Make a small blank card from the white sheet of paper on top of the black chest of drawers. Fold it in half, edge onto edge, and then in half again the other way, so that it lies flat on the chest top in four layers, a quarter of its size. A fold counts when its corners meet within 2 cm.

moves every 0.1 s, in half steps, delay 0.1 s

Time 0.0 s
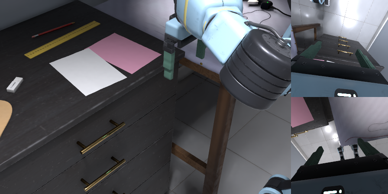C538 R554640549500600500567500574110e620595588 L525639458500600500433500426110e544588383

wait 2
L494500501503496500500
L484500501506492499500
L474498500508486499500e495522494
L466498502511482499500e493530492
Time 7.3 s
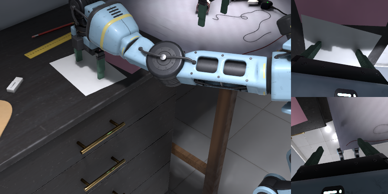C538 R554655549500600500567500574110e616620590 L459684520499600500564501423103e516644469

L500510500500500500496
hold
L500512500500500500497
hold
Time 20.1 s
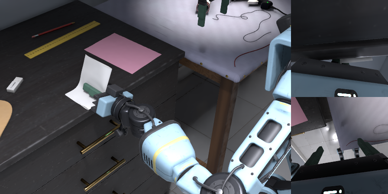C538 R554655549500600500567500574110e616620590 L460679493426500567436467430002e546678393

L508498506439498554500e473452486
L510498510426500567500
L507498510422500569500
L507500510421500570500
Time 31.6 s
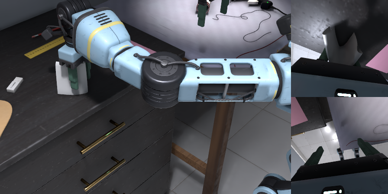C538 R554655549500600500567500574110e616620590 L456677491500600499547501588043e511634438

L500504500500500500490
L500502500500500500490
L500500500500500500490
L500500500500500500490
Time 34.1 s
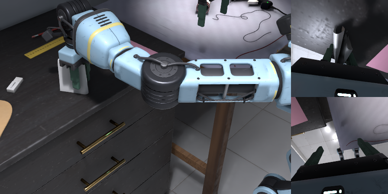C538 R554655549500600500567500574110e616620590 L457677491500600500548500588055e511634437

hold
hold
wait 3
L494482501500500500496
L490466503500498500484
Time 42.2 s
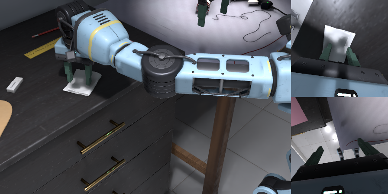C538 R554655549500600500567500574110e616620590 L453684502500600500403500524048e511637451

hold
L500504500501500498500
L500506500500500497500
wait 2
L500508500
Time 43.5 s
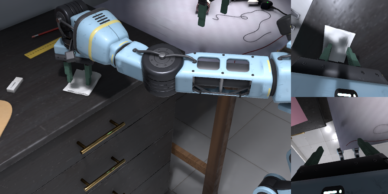C538 R554655549500600500567500574110e616620590 L453684502501600500403501524044e511637453

L488508503498500499496
L488508503
L489508501500500500496
L489508501
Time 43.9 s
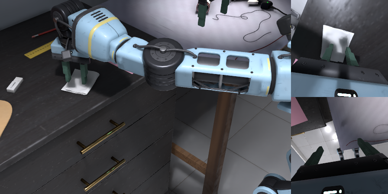C538 R554655549500600500567500574110e616620590 L451684503501600500403501524036e512636457

L490508500
L492508501
hold
hold
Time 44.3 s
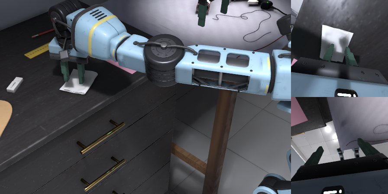C538 R554655549500600500567500574110e616620590 L449684503501600500403501524036e512635460

hold
L505508496
L515508494
L523508490
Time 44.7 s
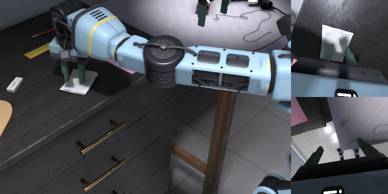C538 R554655549500600500567500574110e616620590 L451684503501600501403501524036e512636457

L528508486
L527508488
L520504490
L511492496
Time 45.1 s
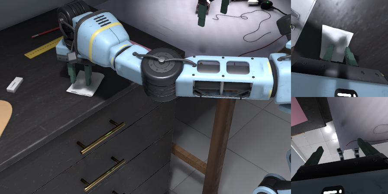C538 R554655549500600500567500574110e616620590 L456684501501600500403501524036e511639448

L504476501498500499516
L506462512500500500500
L511464521
L519478535
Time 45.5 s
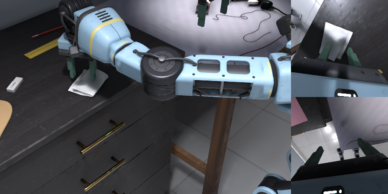C538 R554655549500600500567500574110e616620590 L458677504501600500403501524052e511636450

L521494541
L514502528
L504502511
hold
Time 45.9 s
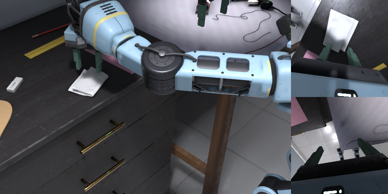C538 R554655549500600500567500574110e616620590 L460677509501600500403501524052e511636453

L500500500
hold
L501500498500502500500
L505506494499512502500
L507512490499520502500
L506522492500514500500
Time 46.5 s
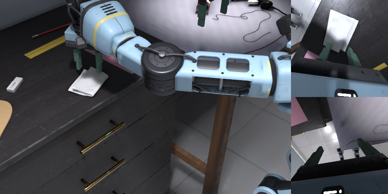C538 R554655549500600500567500574110e616620590 L461678508500600500404501529052e511637451

L502528497500506500500
L500528500
L500522500
L500512500
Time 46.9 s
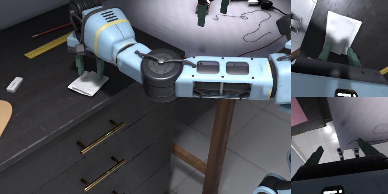C538 R554655549500600500567500574110e616620590 L461683507500600499406501534052e511640450

hold
hold
hold
L500508500
L500512500
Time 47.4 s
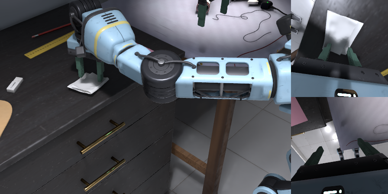C538 R554655549500600500567500574110e616620590 L461684507500600500406501534052e511640450

L500512500
L500516500
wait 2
L498518499
L497518500
L493518502498500499495
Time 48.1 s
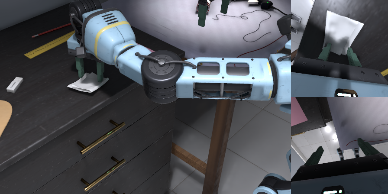C538 R554655549500600500567500574110e616620590 L461684507500600500406500534052e511640450

L489520504
L488520503500500500495
L488520503
L488520503498500499495
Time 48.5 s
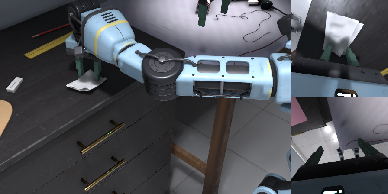C538 R554654549500600500567500574110e616620590 L460684508500600500406500534044e511640452

L488520503
L492520501
L492520501
hold
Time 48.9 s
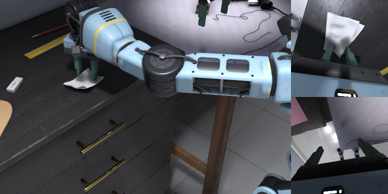C538 R554654549500600500567500574110e616620590 L458684509501600500406501534039e512639455

hold
L496520499500498500500
hold
hold
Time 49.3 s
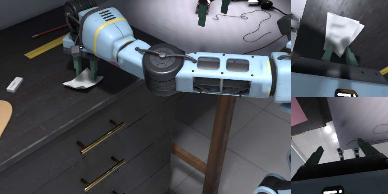C538 R554654549500600500567500574110e616620590 L458684509500600500406500534039e512639455

L496520499
L493520500
L490518500500500500505
L490518500
L492518501
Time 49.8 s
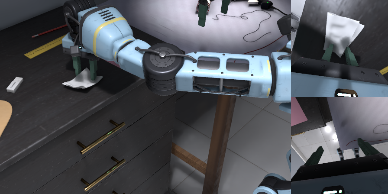C538 R554655549500600500567500574110e616620590 L457684509500600500406500534044e512639456

hold
hold
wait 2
L497508500
L496496499497500500516
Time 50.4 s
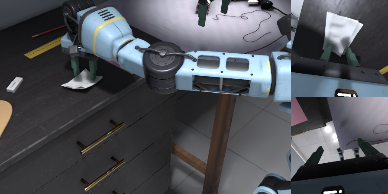C538 R554655549500600500567500574110e616620590 L457684509501600500406501534044e512638457

L495478496499500502500
L498458493502500501524
L497450488
L496456489
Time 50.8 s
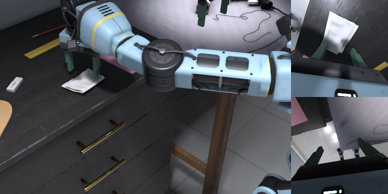C538 R554654549500600500567500574110e616620590 L456677508500600500406500534075e512635456

L498474493
hold
hold
hold
L525516504496522492493
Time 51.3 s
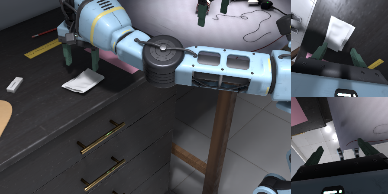C538 R554655549500600500567500574110e616620590 L455673507500600500406500534075e511633456

L545528507492538484500
L537536508491530483500
L514534505491512485500
L502530501493502490500
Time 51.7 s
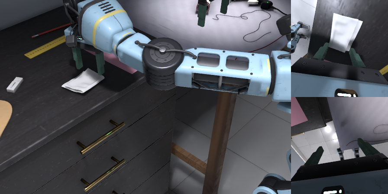C538 R554655549500600500567500574110e616620590 L462679508509599494415511551068e512636460

L500522500
L500514500502500504500
L497510500505500509497
L497510500507500510500
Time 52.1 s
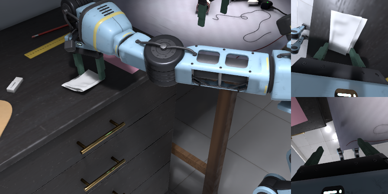C538 R554655549500600500567500574110e616620590 L462683508510599493415512551067e512638459

L497510500507498510497
L497510500507498510500
L497510500505500509500e499504469
L497508500505500506500
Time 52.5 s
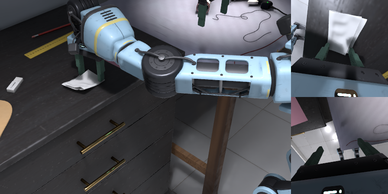C538 R554655549500600500567500574110e616620590 L461684508502600498414503551061e511640452

hold
L500506500500500500500
hold
hold
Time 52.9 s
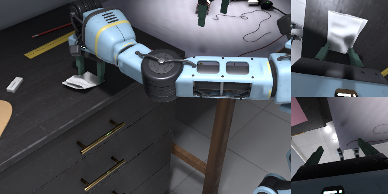C538 R554655549500600500567500574110e616620590 L461684508500600500414500551062e511640451

L500496500
L498486499
L497470498
L495456491502500501507
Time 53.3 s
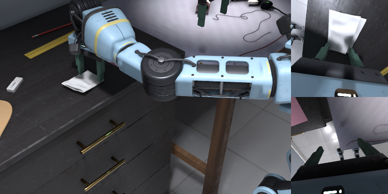C538 R554655549500600500567500574110e616620590 L461679508500600500414500551062e511638451

L482456468
L467470444
L464488439
L472502451
